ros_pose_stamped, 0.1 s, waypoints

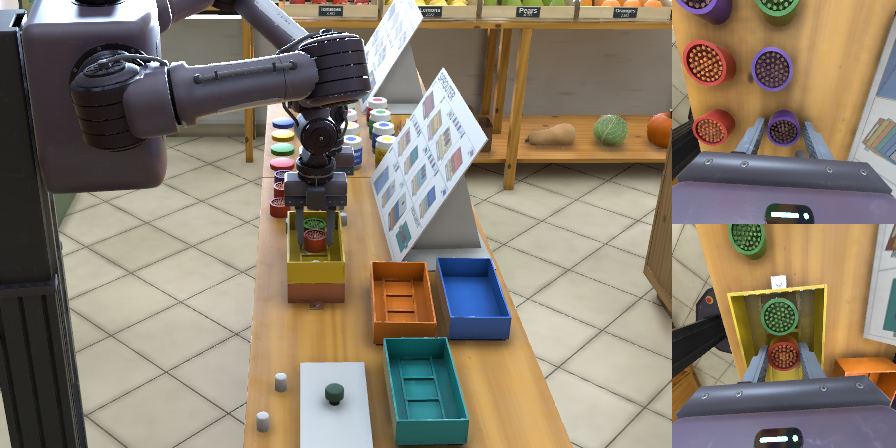R 398 38 69, 0 0 -100, 99 -15 0, 42. L 463 273 22, 0 0 -100, 99 -15 0, 55. Base. Camera 137 -1403 840, 18 87 -45, 98 -20 2
right_pose: {position: {x: 0.3977, y: 0.0380, z: 0.0689}, orientation: {x: -0.758, y: -0.652, z: 0.000, w: 0.000}}
right_gripper: {position: 0.0419}
left_pose: {position: {x: 0.4625, y: 0.2732, z: 0.0215}, orientation: {x: -0.760, y: -0.650, z: 0.002, w: 0.001}}
left_gripper: {position: 0.0546}
base: {forward: 0.0000, left: 0.0000, turn_left: 0.000}

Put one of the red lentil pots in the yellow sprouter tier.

right_pose: {position: {x: 0.3967, y: 0.0375, z: 0.0659}, orientation: {x: -0.758, y: -0.653, z: 0.000, w: -0.003}}
right_gripper: {position: 0.0549}
left_pose: {position: {x: 0.4624, y: 0.2729, z: 0.0224}, orientation: {x: -0.758, y: -0.653, z: -0.001, w: -0.001}}
left_gripper: {position: 0.0322}
base: {forward: -0.0001, left: 0.0005, turn_left: 0.000}
